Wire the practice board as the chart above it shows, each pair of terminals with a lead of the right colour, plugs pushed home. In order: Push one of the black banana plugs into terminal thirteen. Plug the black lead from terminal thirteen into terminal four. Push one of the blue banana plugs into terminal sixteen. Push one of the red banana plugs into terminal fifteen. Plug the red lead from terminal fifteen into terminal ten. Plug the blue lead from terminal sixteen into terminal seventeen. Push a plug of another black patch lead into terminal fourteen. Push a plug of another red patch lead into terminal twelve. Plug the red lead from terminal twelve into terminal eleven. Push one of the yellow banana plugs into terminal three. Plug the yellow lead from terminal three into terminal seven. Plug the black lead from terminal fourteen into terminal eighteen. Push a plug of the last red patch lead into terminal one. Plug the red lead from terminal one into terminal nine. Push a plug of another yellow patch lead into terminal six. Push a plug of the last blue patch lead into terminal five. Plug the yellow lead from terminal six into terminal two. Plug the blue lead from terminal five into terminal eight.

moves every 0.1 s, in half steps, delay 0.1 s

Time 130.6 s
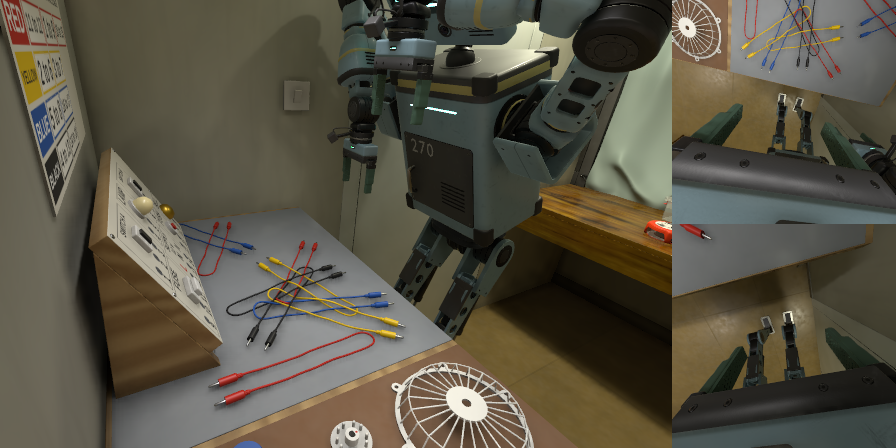C524 R520581501500600500450500587110e511455532 L529521421500600500450500587110e592479381

hold
L508500483
L524500459
L530500449
L526500456
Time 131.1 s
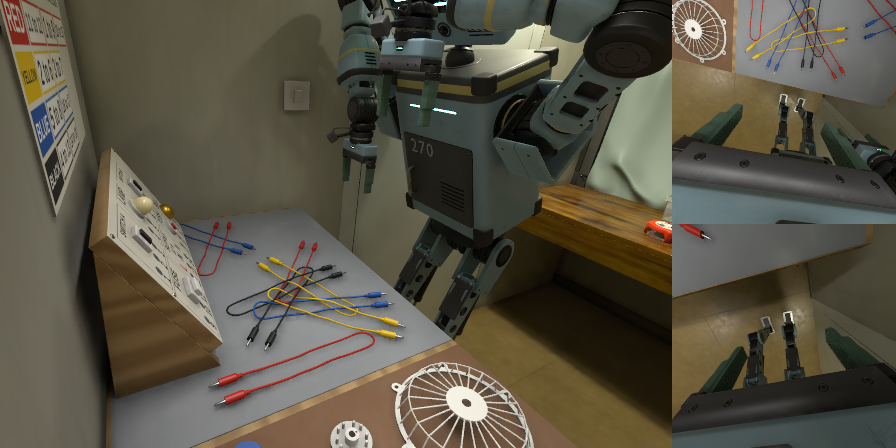C524 R520581502500600500450500587110e511455532 L532521416500600500450500587110e595481378

L516500473
L507500488
L501500496
hold
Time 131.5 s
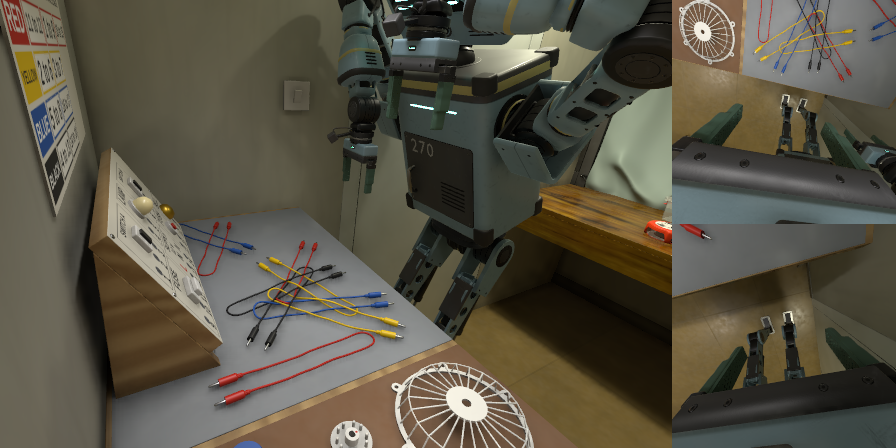C524 R520581502500600500450500587110e511455532 L535521411500600500450500587110e601484376

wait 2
B500501500
B502503500
B504506500
B505510500
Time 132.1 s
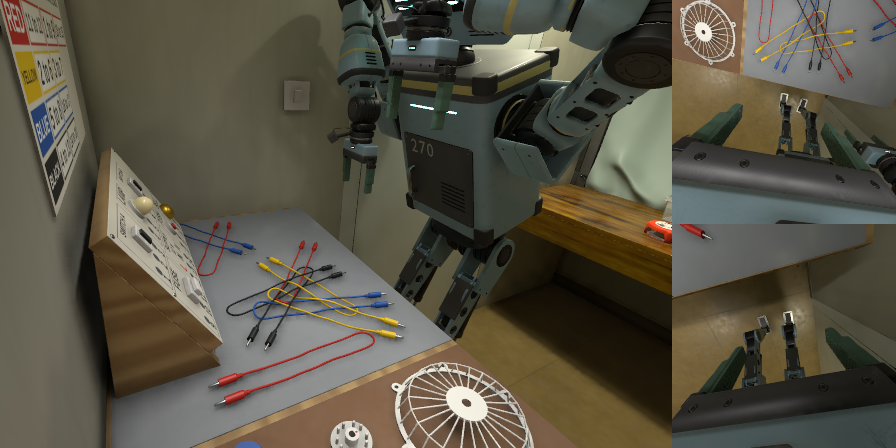C524 R520581501500600500450500587110e511455532 L535521410500600500450500587110e601484375

B507514500
B509517500
B510519500
B512522500
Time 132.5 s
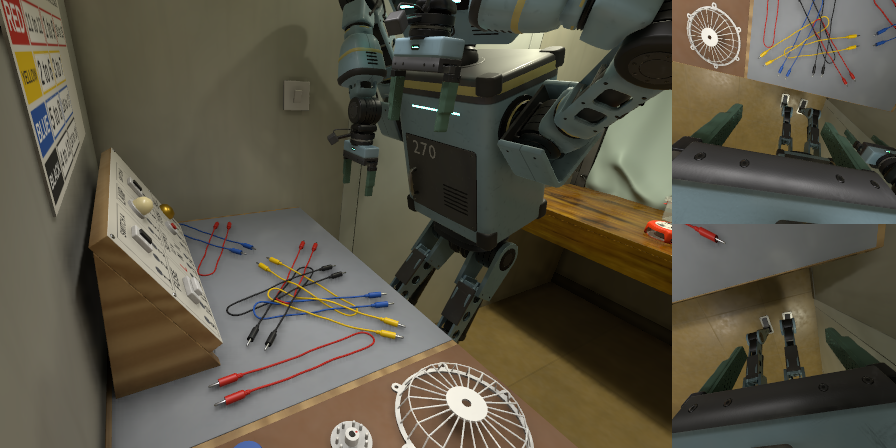C524 R520581495500600500450500587110e511455525 L536521404500600500450500587110e601484369

L500500500 B513525500
B514527500
B516529499
B517532499
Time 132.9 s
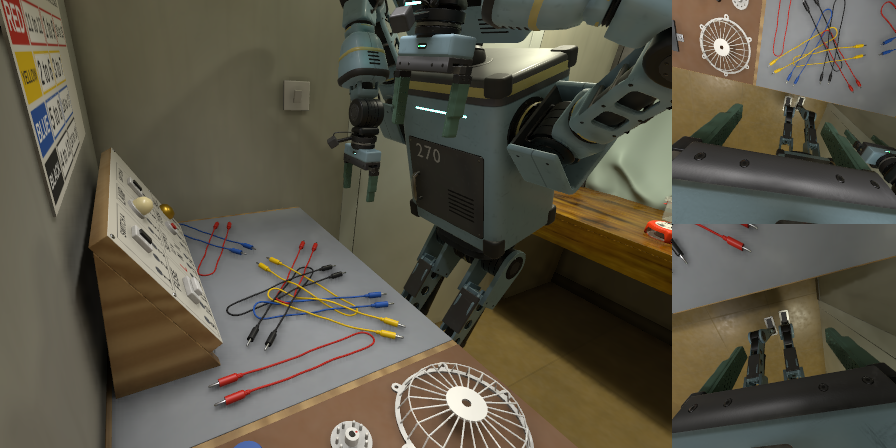C524 R521581483500600500450500587110e512455513 L536521392500600500450500587110e601484357

B518534500
B519535500
B519536500
B519537500
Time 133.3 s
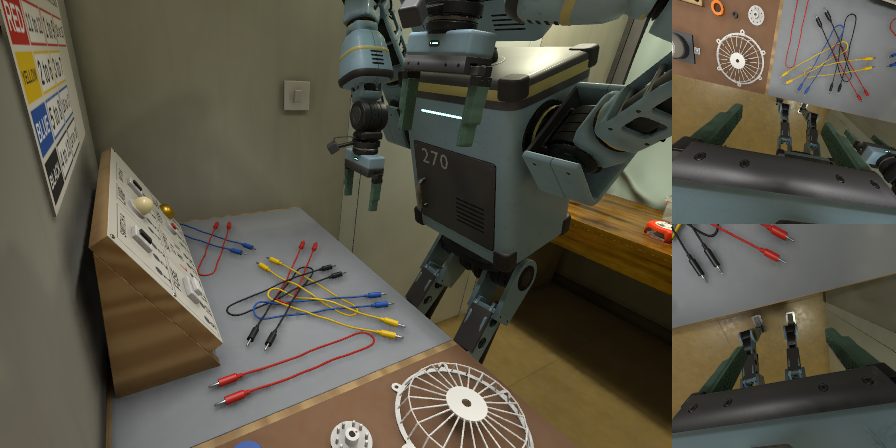C524 R521581466500600500450500587110e512455497 L536521375500600500450500587110e601484340

B520538500
B521539500
B521539500
B521539499
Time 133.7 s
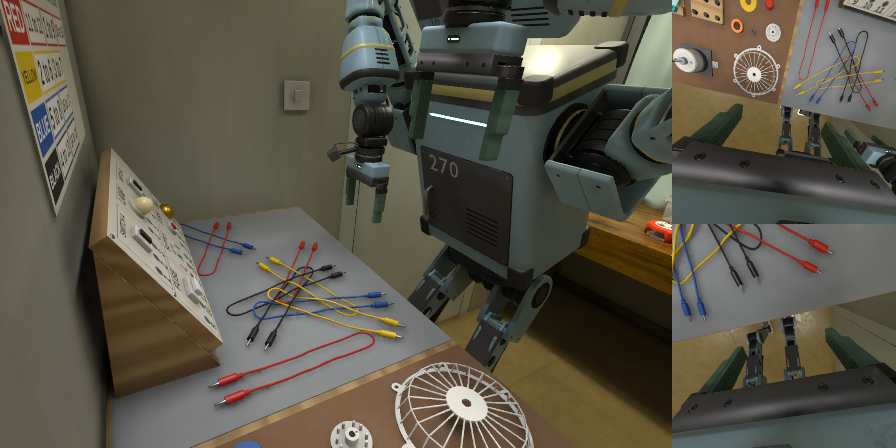C524 R522581447500600500450500587110e513455478 L537521357500600500450500587110e602484321

B521538499
B520537500
B519537500
B519536500
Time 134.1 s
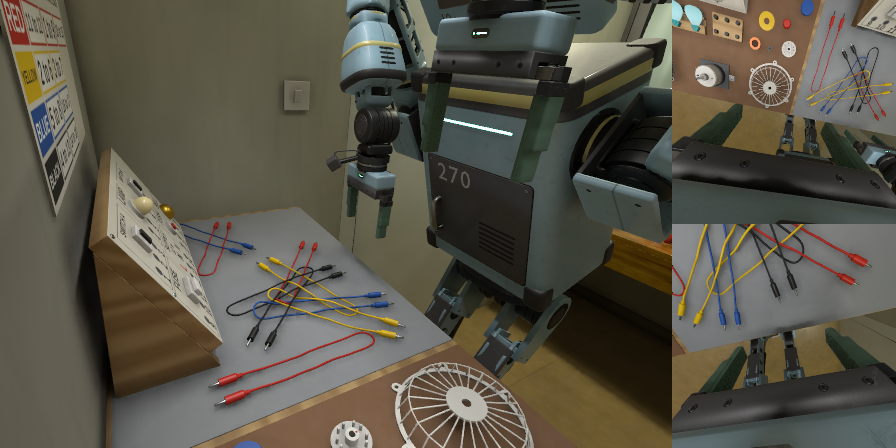C524 R522581428500600501450500587110e513455459 L537521337500600500450500587110e602484302

B518534500
B517533500
B516531500
B516529500
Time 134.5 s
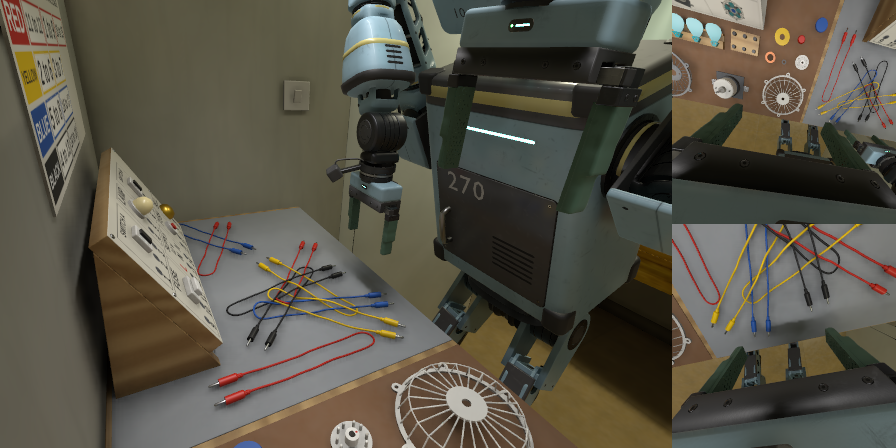C524 R522581411500600501450500587110e514455442 L538521320500600500450500587110e603484285

B514526499
B513523499
B511521500
B509518500
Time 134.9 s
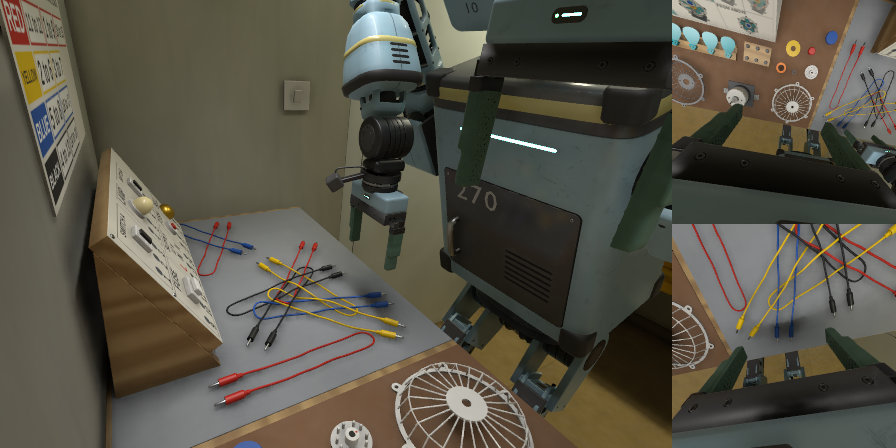C524 R523581398500600501451500587110e514455429 L538521307500600500451500587110e603484271

B508515500
B506512500
B505508500
B503505500
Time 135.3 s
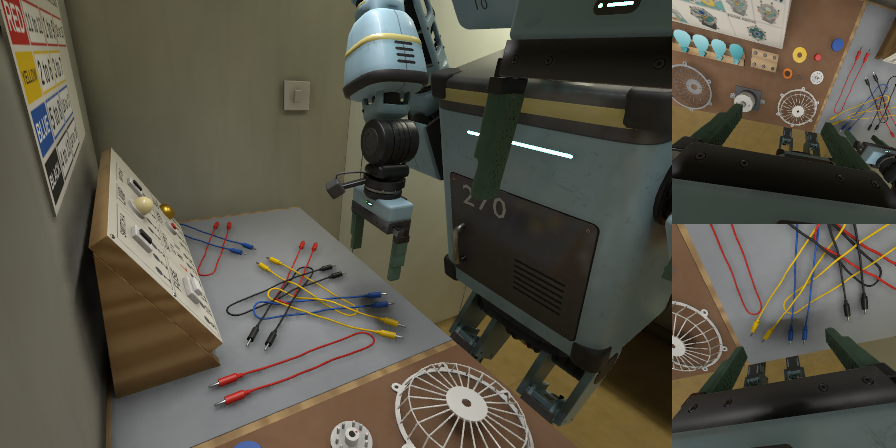C524 R523581390500600501451500587110e514455421 L538521299500600500451500587110e603484264

hold
hold
hold
hold
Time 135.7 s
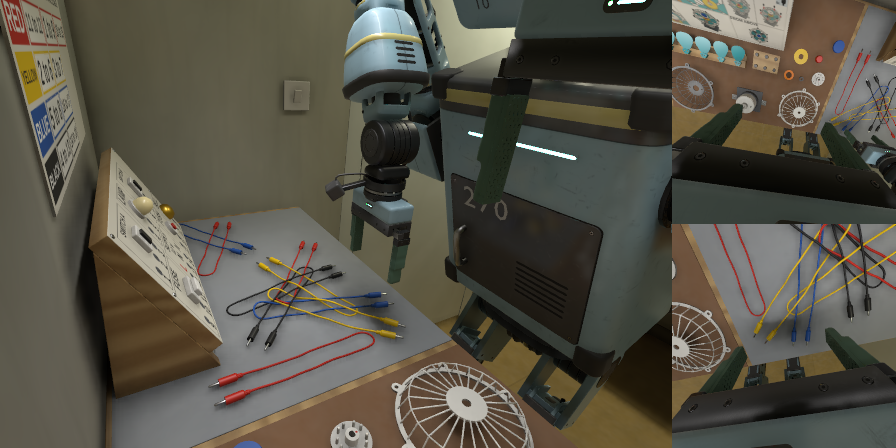C524 R523581389500600501451500587110e514455419 L538521298500600500451500587110e603484262

R503500495499504498500
R510500491497510495500
R519500485493518489500
R525498479490526486500
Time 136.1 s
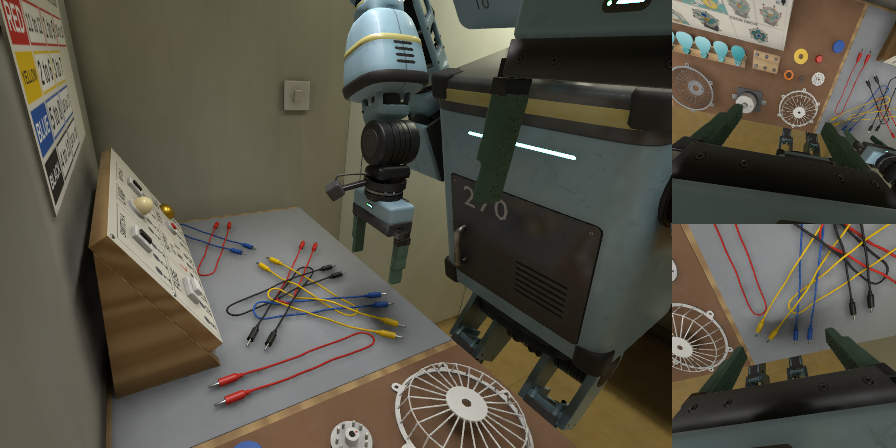C524 R524581388502600499454501589110e514455420 L538521298500600500451500587110e603484262

R530496472487534481500
R534494464486540477500
R538490457484548471500
R539482451485556467500
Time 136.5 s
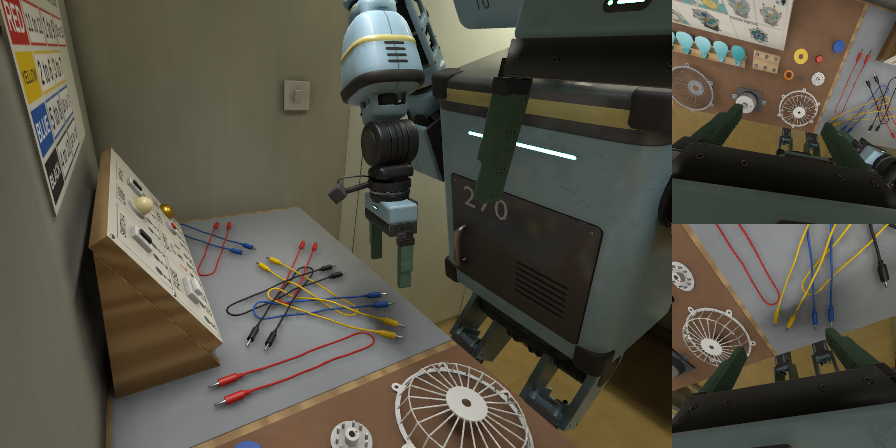C524 R530580382514598489478514597110e510457422 L538521298500600500451500587110e603484262

R537476445486562462500
R533470438485568457500
R526462433485574450500
R515454430488580445500
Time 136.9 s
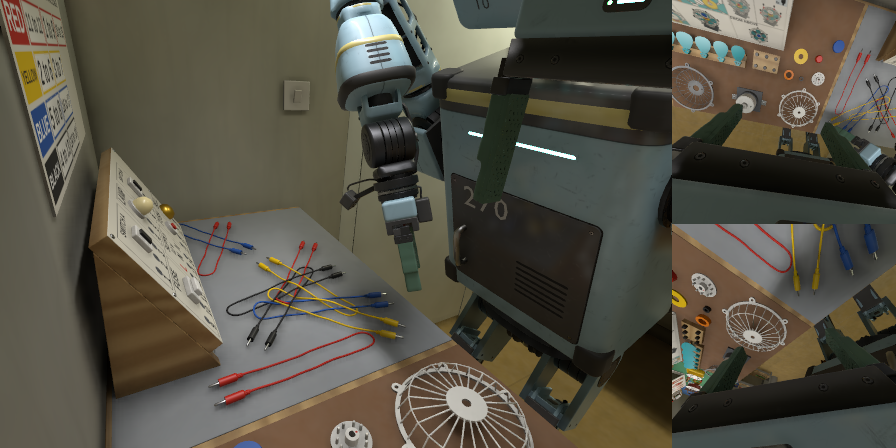C524 R539575370531589468529524593110e503461426 L538521298500600500451500587110e603484262

R502448429488584439500
R488444429489586435500
R470442433492588430500e459542540
R453442440492590423500e463542541
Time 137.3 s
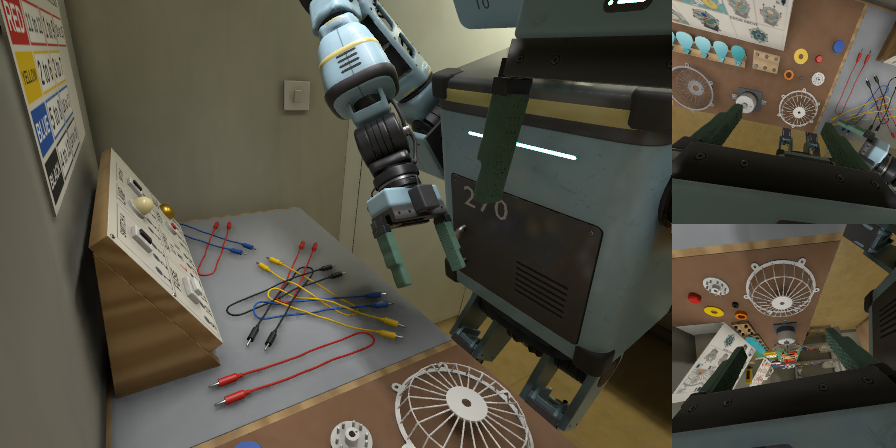C524 R540564354537570438585502553110e493469434 L538521298500600500451500587110e603484262

R437444448491592420500e466544542
R419450459492592415500e467548546
R404460471492592413500
R393472487491592411500
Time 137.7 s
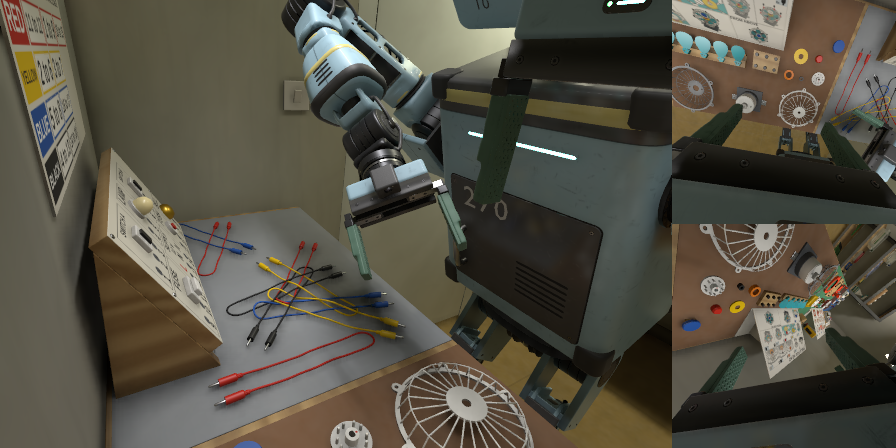C524 R526552342520548415585448490110e486478444 L538521298500600500451500587110e603484262

R389484502489590412500e474554550
R398490506487582417500e474562544
R409496507486572421500e473576540
R411504517487568427500e477584545
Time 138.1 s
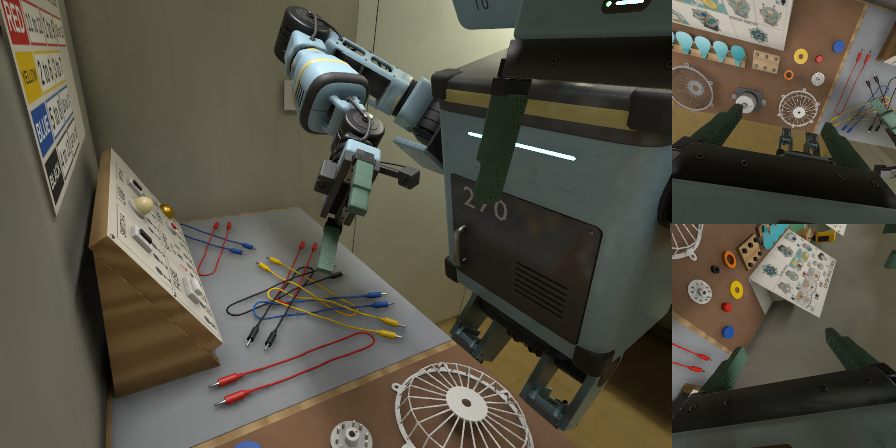C524 R503547341487539409514410459110e480491454 L538521298500600500451500587110e603484262

R411518530490566428500e484584548
R416528543492564430500e493576545
R423540553495562433500e499572544
R431542561496560437500e505564544
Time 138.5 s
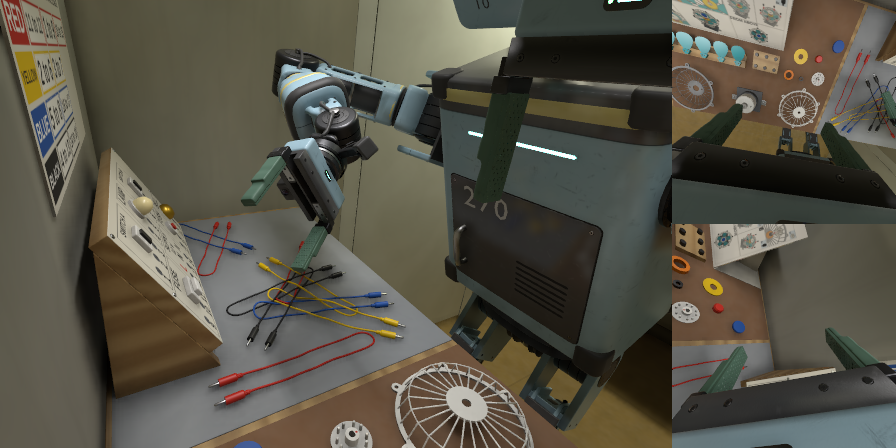C524 R483551347466546418446419476110e477508464 L538521298500600500451500587110e603484262

R442548569499558440500e510556545
R453550572502554444500e512550545
R461548572501550450500e515542542
R471548570502546454500e516538539
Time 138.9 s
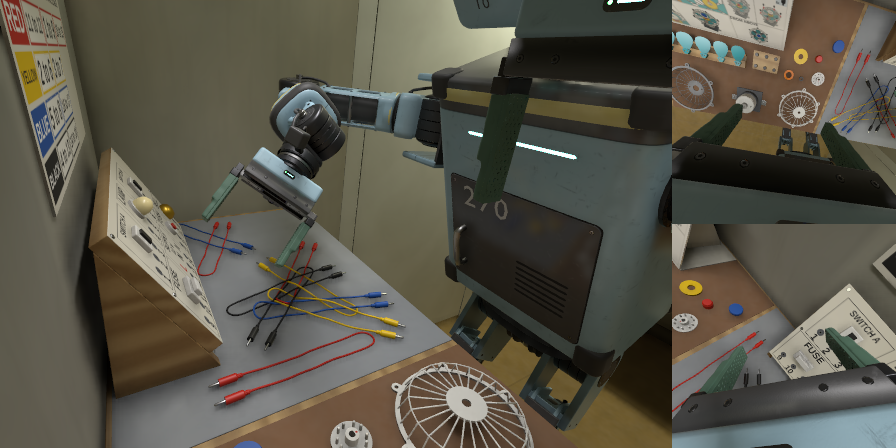C524 R470560362459564435412453509110e478521474 L538521298500600500451500587110e603484262

R480540565503542458500e517530535
R487538561504536462500e516526531
R492532556504532468500e516520529
R495528551505528472500e515516525
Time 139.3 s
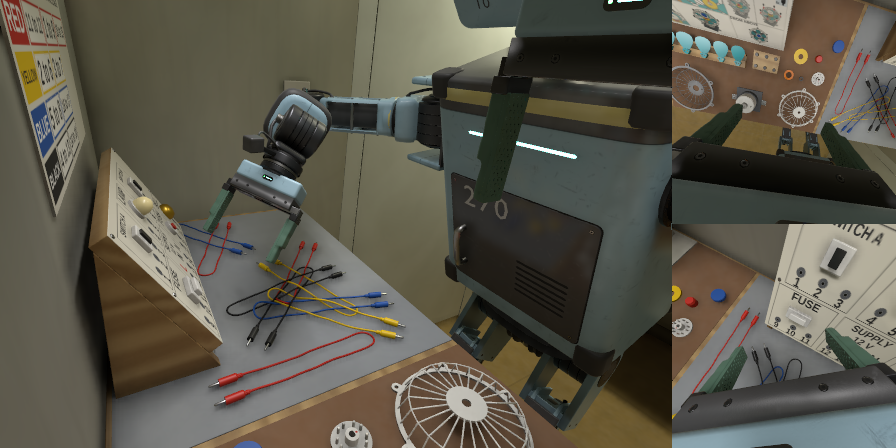C524 R465570377464578449409483538110e482528482 L538521298500600500451500587110e603484262

R497520542505522478500e511510520
R500516533504518482500e509508518
R500512525503514487500e507508513
R500504515502508491500
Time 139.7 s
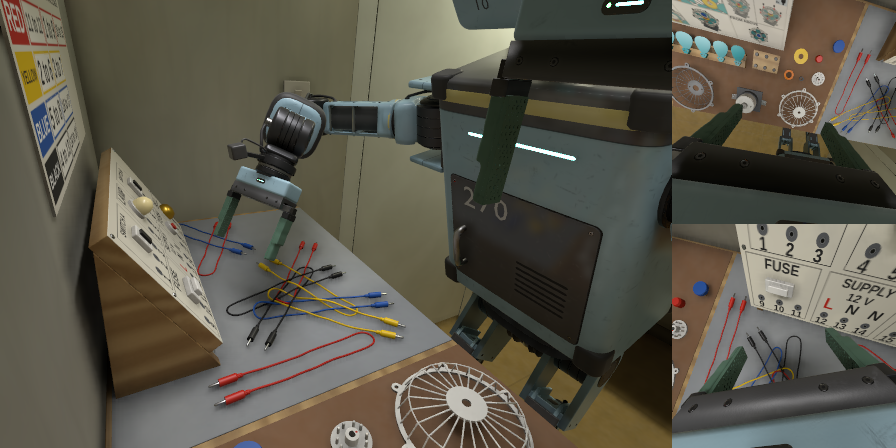C524 R465575386470586458416497553110e485531487 L538521298500600500451500587110e603484262

hold
R501502502
hold
hold
R505506488497492503460
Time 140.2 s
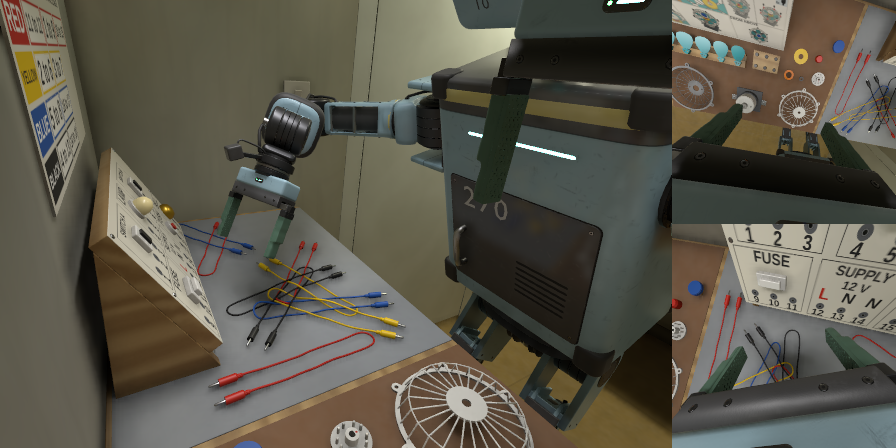C524 R465576388472587459417500556110e486531488 L538521298500600500451500587110e603484262

R510516475491484504460
R516534457486474508460
R522552443482466509460
R526566440480462509460
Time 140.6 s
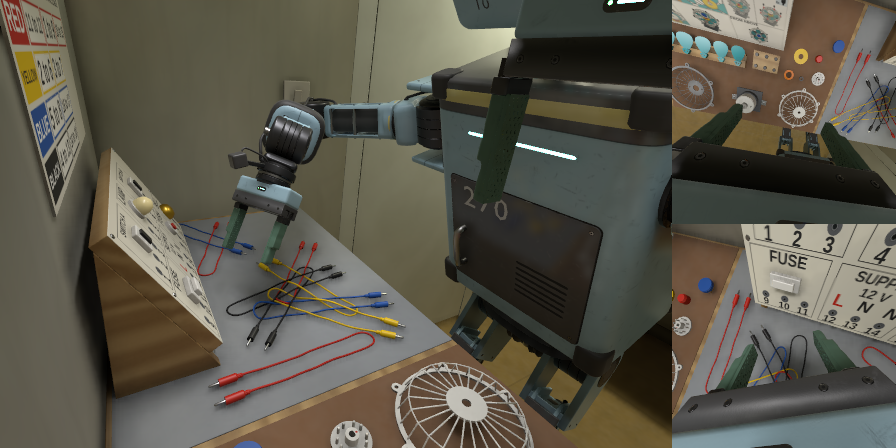C524 R467580383474583451412500547071e486534487 L538521298500600500451500587110e603484262

R523574444477462508465
R518566460481468505500
R511552479485476504500
R506534490490486503500
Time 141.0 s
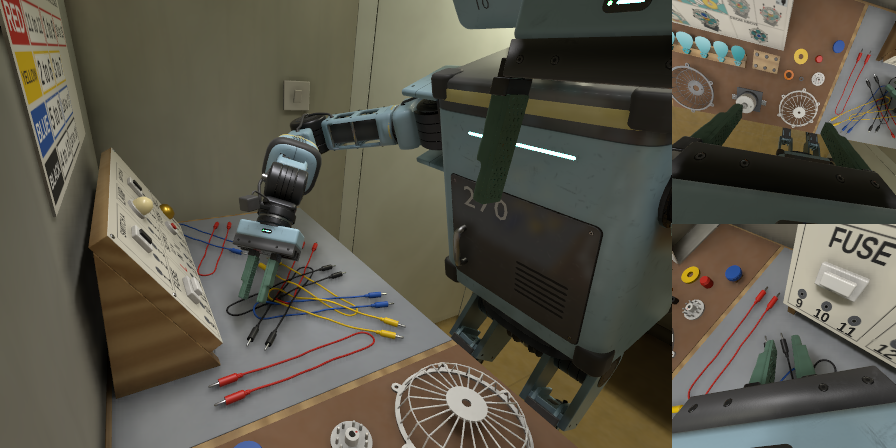C524 R471594372485574434402500522022e486542484 L538521298500600500451500587110e603484262

R501520498
R500510500
R500504500
hold
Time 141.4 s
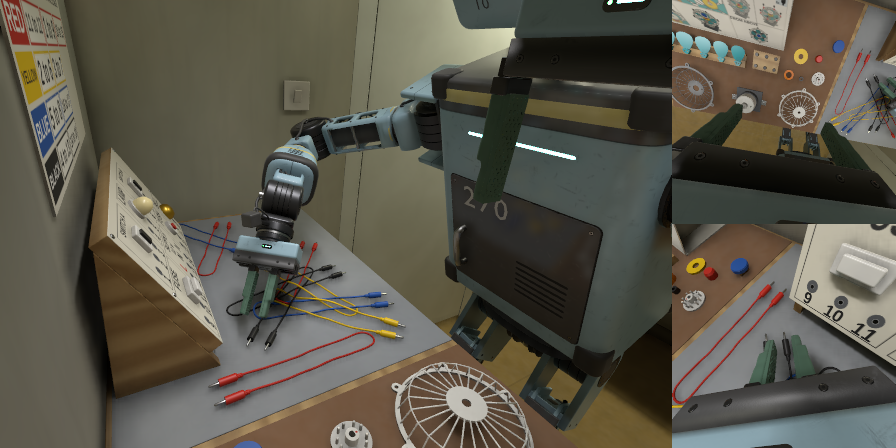C524 R472599370489571430401500516022e487545484 L538521298500600500451500587110e603484262

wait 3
R500500500500498500500
hold
R500500500500500500500
hold
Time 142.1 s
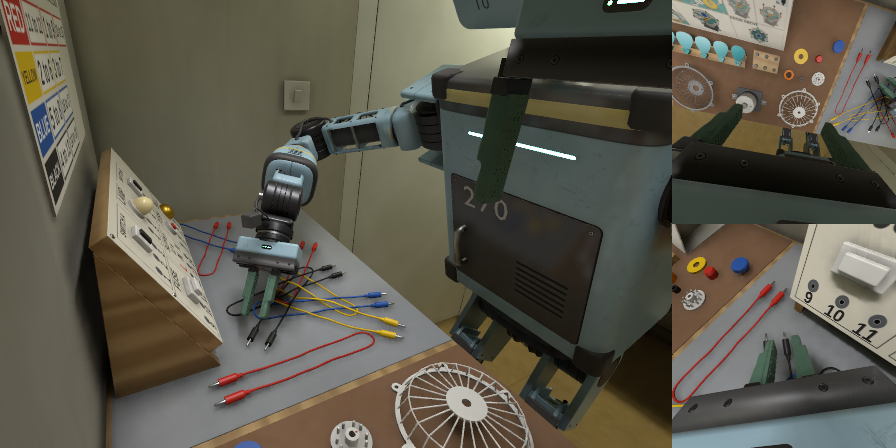C524 R472600370489571430401500515022e487545484 L538521298500600500451500587110e603484262

hold
R499518496
R496536493
R497540495
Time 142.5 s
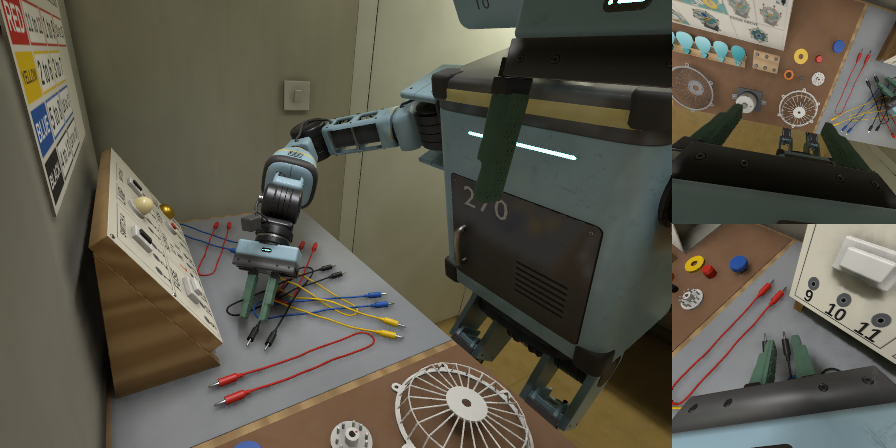C524 R472602370489571430401500515022e487545484 L538521298500600500451500587110e603484262

R498532499500502500500e500510492
R501524502
R501514502
R500510500
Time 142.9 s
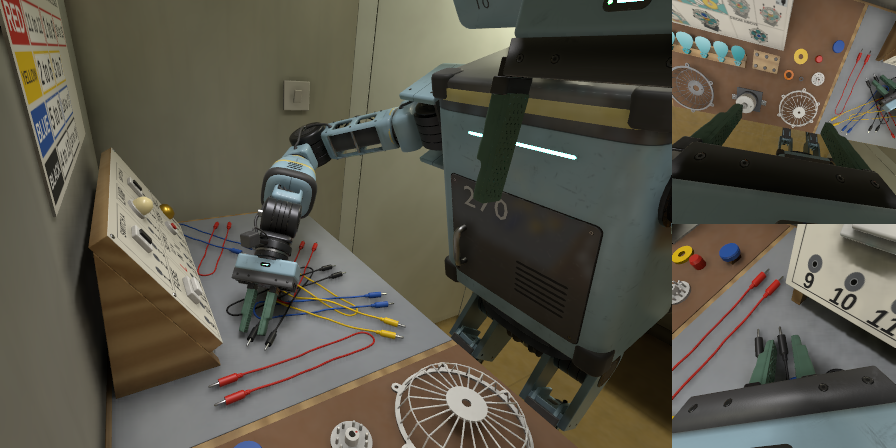C524 R472608369488570430401500516022e487548482 L538521298500600500451500587110e603484262

hold
R500510500502500499478
hold
hold
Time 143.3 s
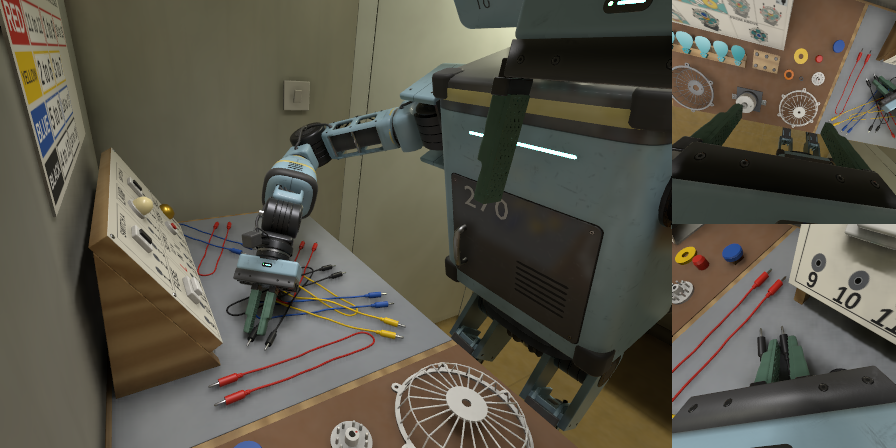C524 R473608369489570429401501515011e487548482 L538521298500600500451500587110e603484262

hold
hold
hold
R492494502
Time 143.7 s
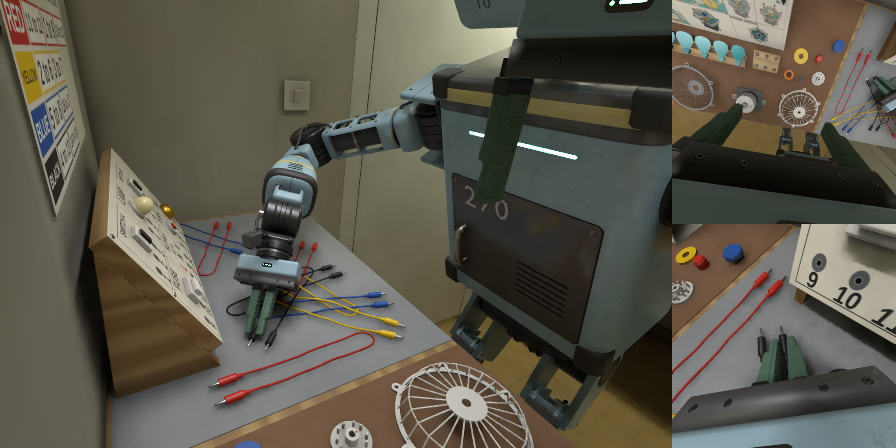C524 R473608369489570429401501515010e487548482 L538521298500600500451500587110e603484262

R491476506504504501500
R489440513508512500500
R487414528514524496500
R475404548521540493500
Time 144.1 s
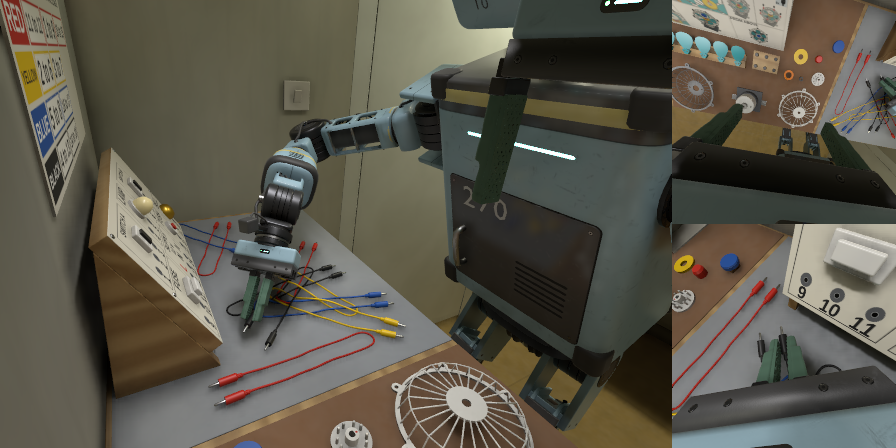C524 R470599371485573433402500522010e486546483 L538521298500600500451500587110e603484262

R463410565528552489500
R451424581531556486500e492444508
R443440589530558482500
R431470590527558478500
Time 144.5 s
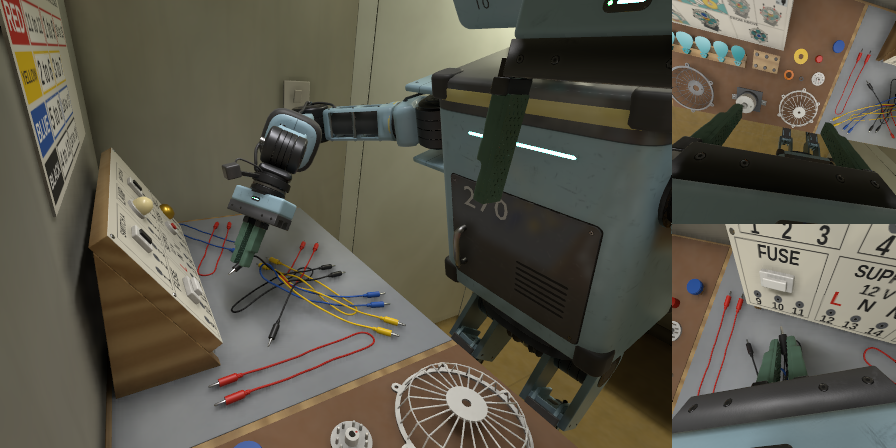C524 R462581387471586458418500557010e485535486 L538521298500600500451500587110e603484262

R425500584523556477500
R434526555519546478500
R452536523514534484500
R472532503508522490500
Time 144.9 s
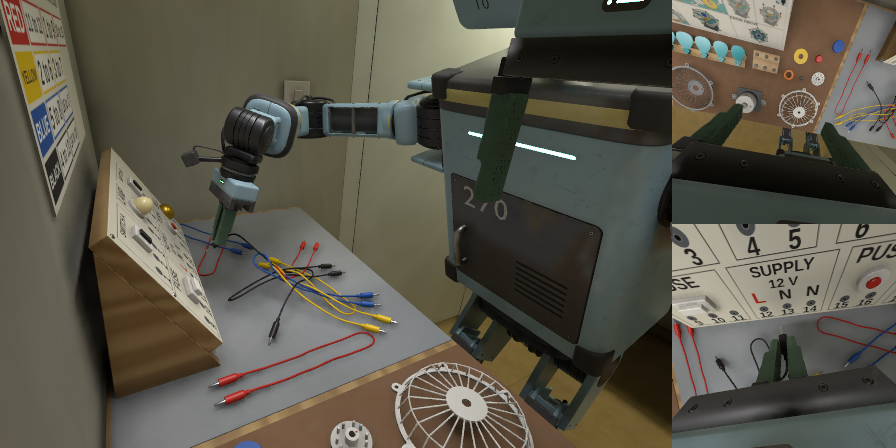C524 R447583401476596483444500583010e484532485 L538521298500600500451500587110e603484262

R485522498
R493512498500502500500
hold
hold
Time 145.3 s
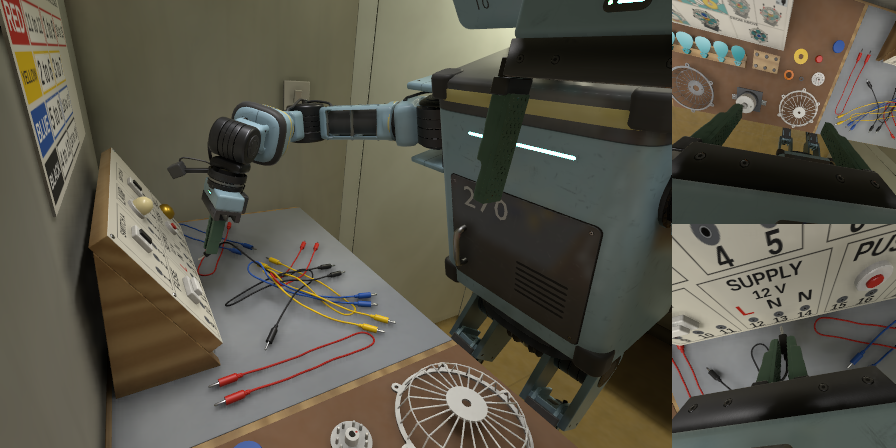C524 R444587401477596487450500587010e482534481 L538521298500600500451500587110e603484262

hold
hold
hold
hold
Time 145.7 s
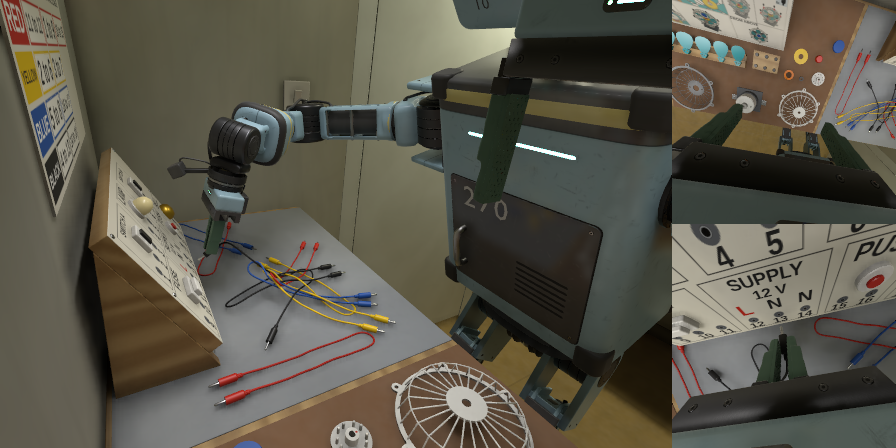C524 R444587401477596487450500587010e482534481 L538521298500600500451500587110e603484262

hold
R495504497
R488508493499502502500
R485508491
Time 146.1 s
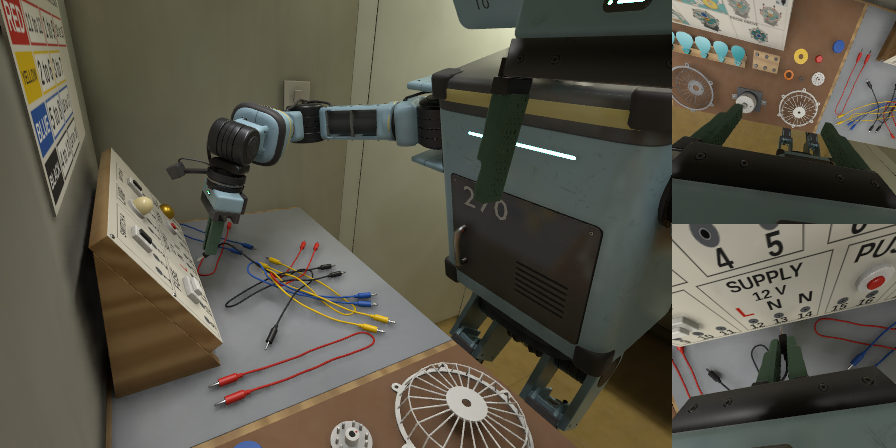C524 R444587400477596487450500587010e482534481 L538521298500600500451500587110e603484262

R485508491497502503500
R487508491
R488508493
R486508493
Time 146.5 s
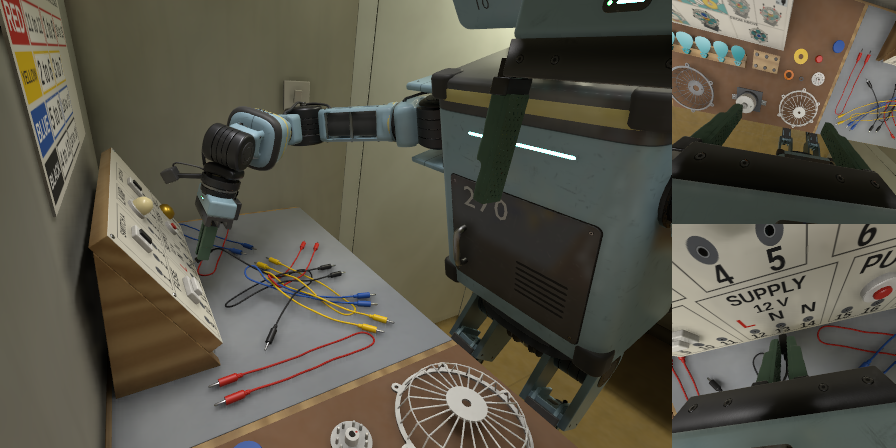C524 R441589398475596485451501587010e482535479 L538521298500600500451500587110e603484262

R485510491
R483512490
R483512490
R483512492
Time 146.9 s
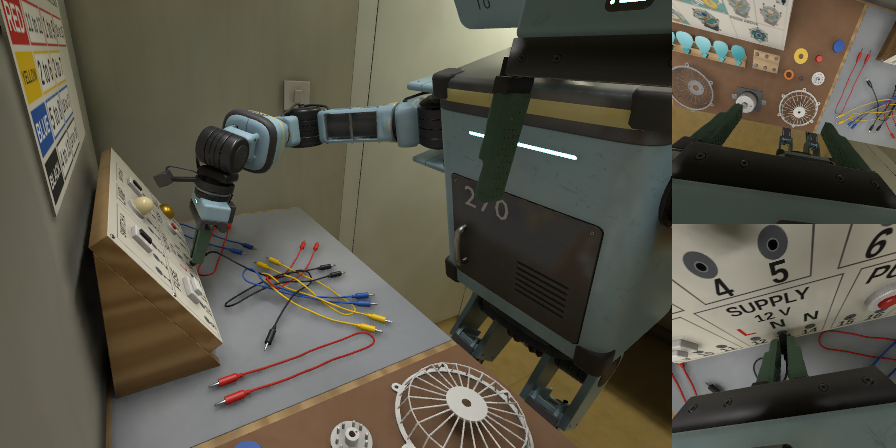C524 R439590397476596486451501587010e481536477 L538521298500600500451500587110e603484262

R488508495
R496502499
R501500502
R502498501
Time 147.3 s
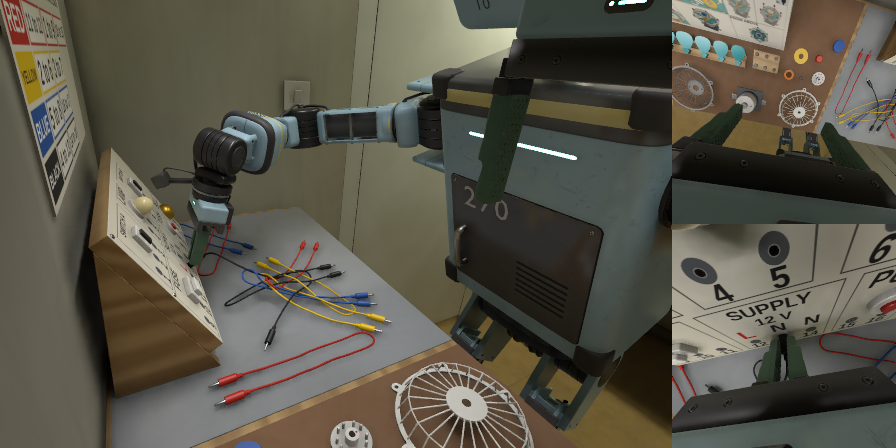C524 R438591397476596486451501587010e481536476 L538521298500600500451500587110e603484262

hold
hold
hold
hold
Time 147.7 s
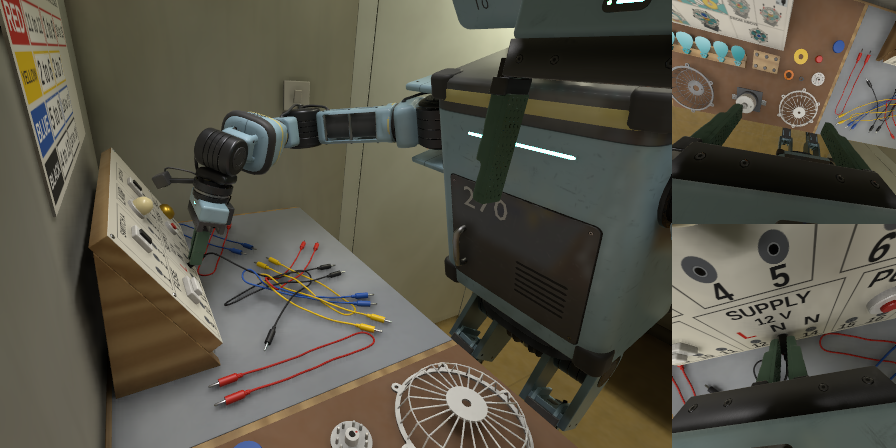C524 R438591397475596485451501587010e481536477 L538521298500600500450500587110e603484262

hold
hold
hold
hold
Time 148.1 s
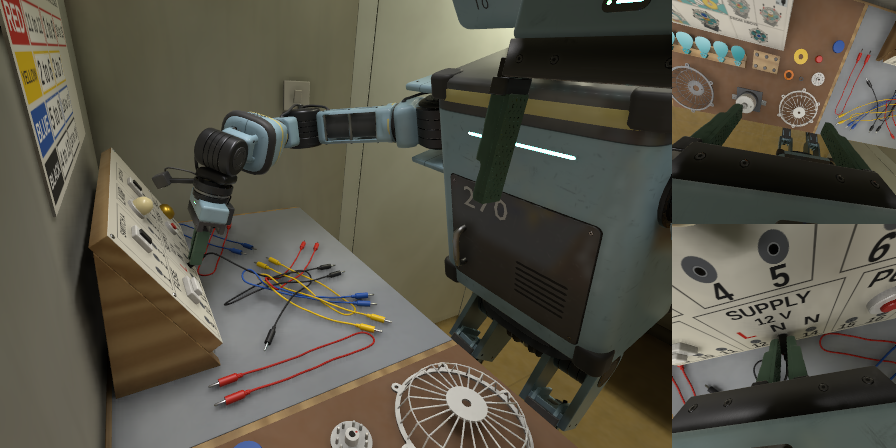C524 R438591397475596485451501587010e481536477 L538521298500600500451500587110e603484262

hold
hold
hold
hold
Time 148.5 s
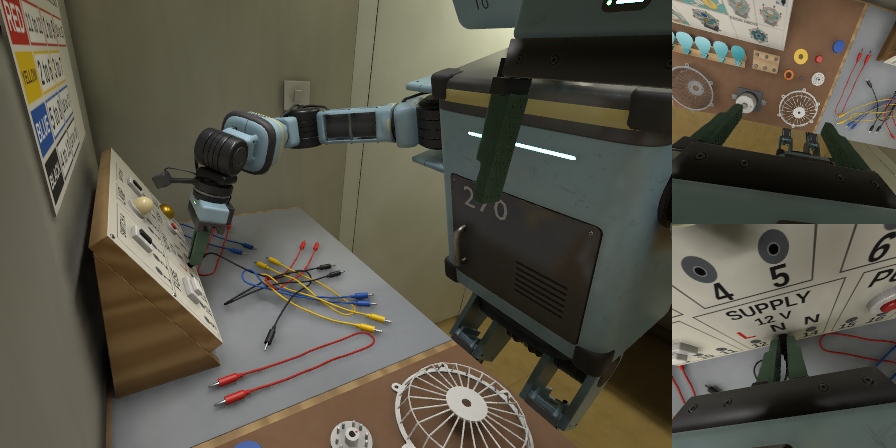C524 R438591397475596485451501587010e481536477 L538521298500600500451500587110e603484262

hold
hold
R502498501502500499510
R502498501502500499507
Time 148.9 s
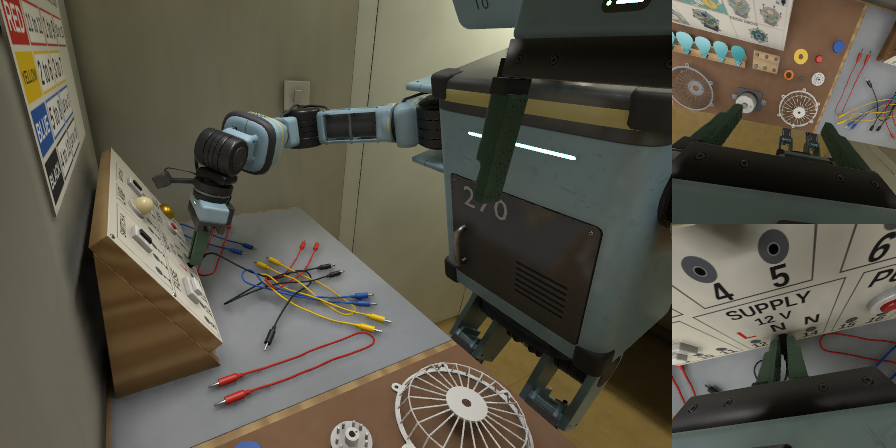C524 R438591397475596485451501587013e481536477 L538521298500600500451500587110e603484262

R501500502500500500500
hold
R502496501e499490502
R509484502
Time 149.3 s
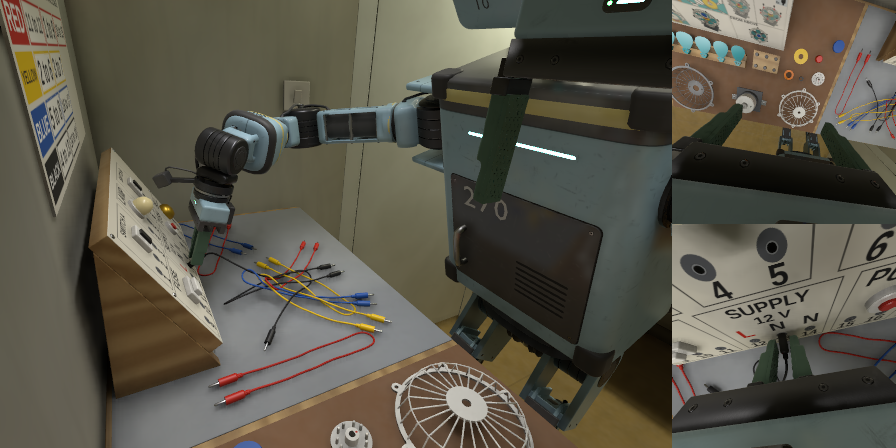C524 R438591397475596486451500587017e481536477 L538521298500600500451500587110e603484262

R519466503498496501500
R538444503499488502500
R558432493498476507505
R575440472494464510500
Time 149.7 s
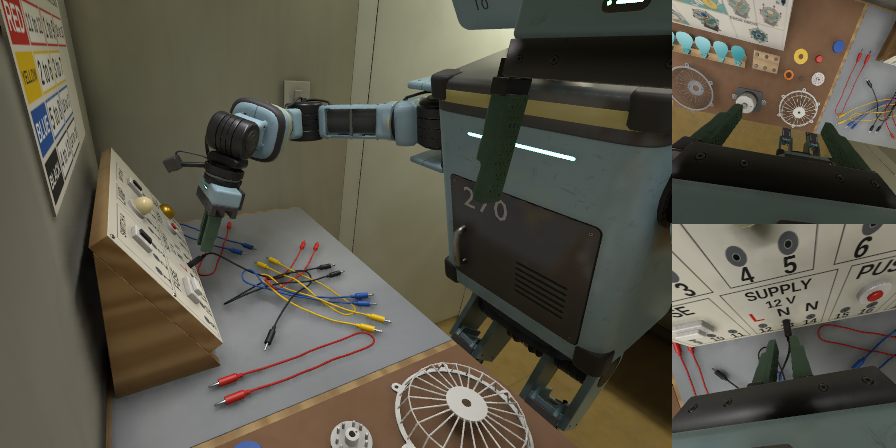C524 R444581398474595483446500584020e482533480 L538521298500600500451500587110e603484262

R582462452492458510500
R585488437490456509500
R584514426489454507500e492512477
R577534424489454507500e490520470
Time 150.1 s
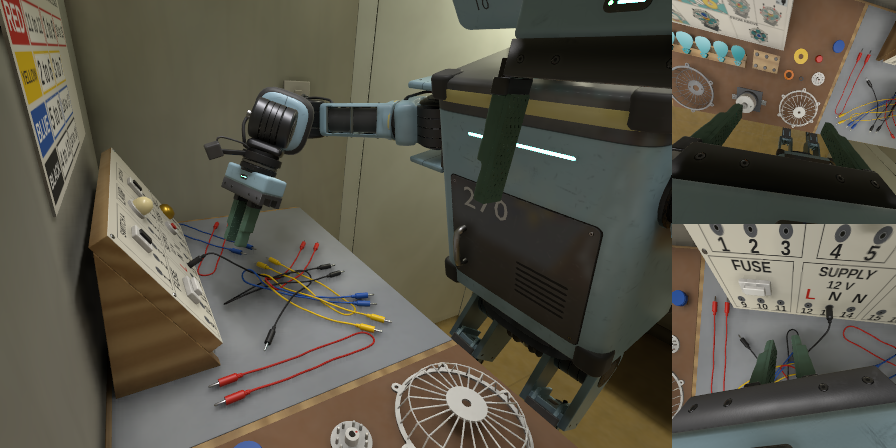C524 R463575386475592469422500563022e482531481 L538521298500600500450500587110e603484262

R568552427487454507500e492532469
R558572435487454505500e498544476
R544576447486458504500e502544483
R528568466488466503500e505534495
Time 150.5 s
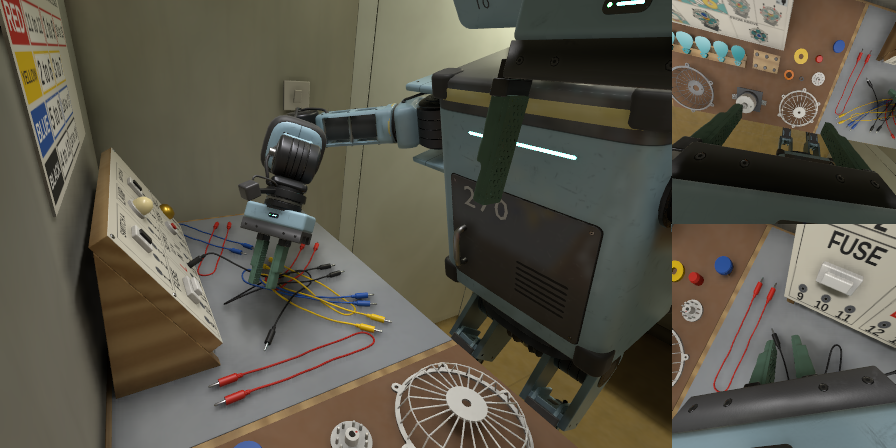C524 R477588371484587454406500533022e480538475 L538521298500600500451500587110e603484262

R514552484492476502500
R505532495496488501500
R502522499498494501500
hold
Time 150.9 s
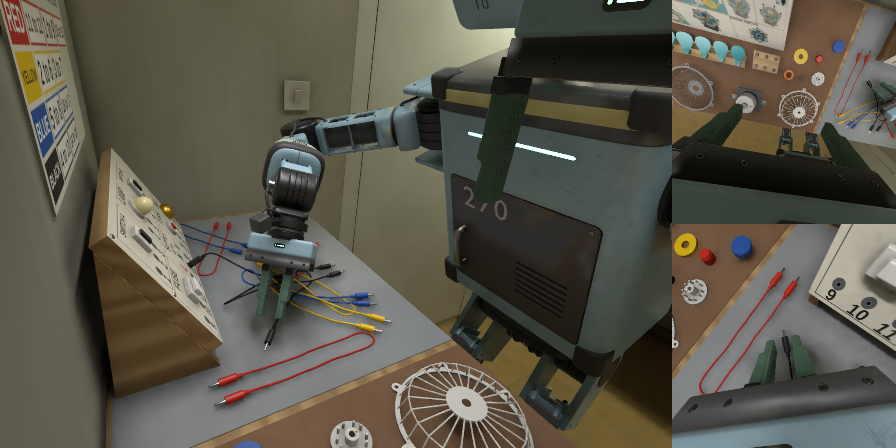C524 R480598368490584447402500518022e481544474 L538521298500600500451500587110e603484262

R498502501
hold
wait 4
R500520500498500501500
R498538501
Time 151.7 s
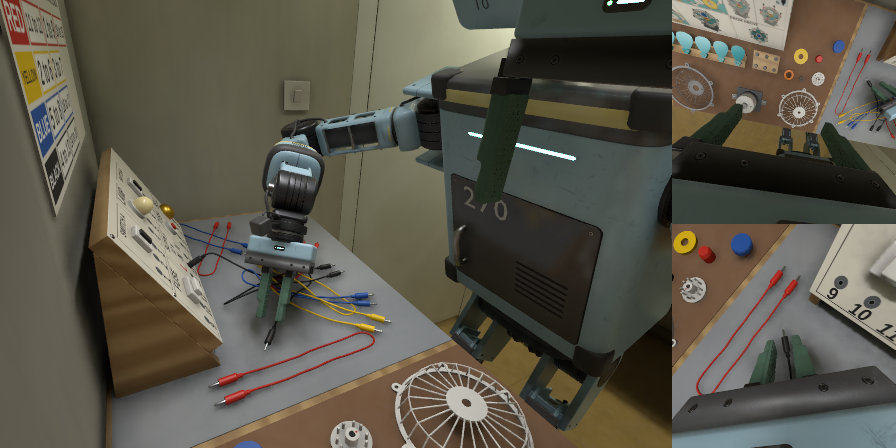C524 R480598368490584447402500517022e482544474 L538521298500600500451500587110e603484262

R498542501498500499500
R499534498
R500526500
R501514502
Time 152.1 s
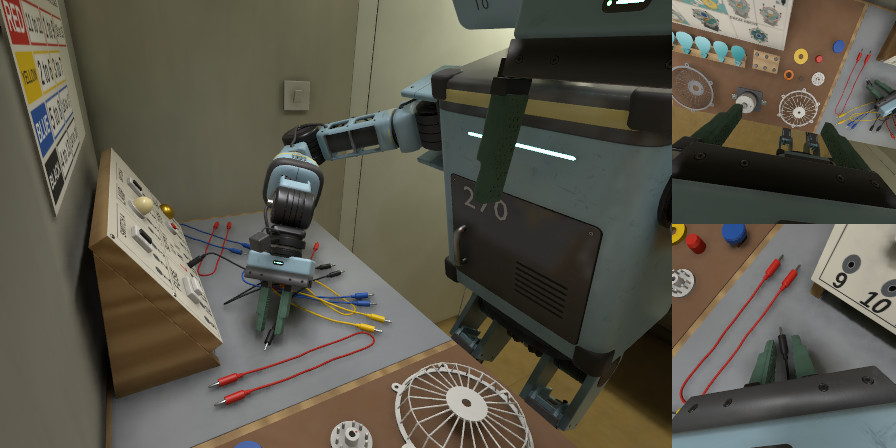C524 R479606368491583445402501517022e483548474 L538521298500600500451500587110e603484262

R501506502
R500502500
hold
R500500500500500500478
